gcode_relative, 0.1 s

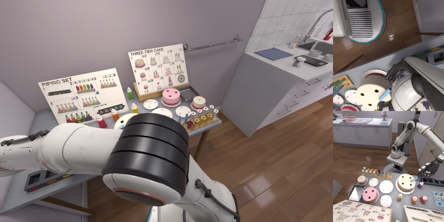R 346 414 943, 77 -57 -28, -20 21 -96, 70, tips 21 19 177, 33 109 178, 9 110 178, -14 57 94, -30 56 85. Base. Camera 21 155 1459, 70 -3 -72, -5 -100 0

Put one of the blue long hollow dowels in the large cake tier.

G91 G1 X2.3 Y2.4 Z-1.5 A-3.7 B0.4 C0.7 S50.6
M100 (thumb) 0.0 2.9 -0.1
M100 (index) 0.0 -4.7 0.0
M100 (middle) 0.0 -3.8 0.0
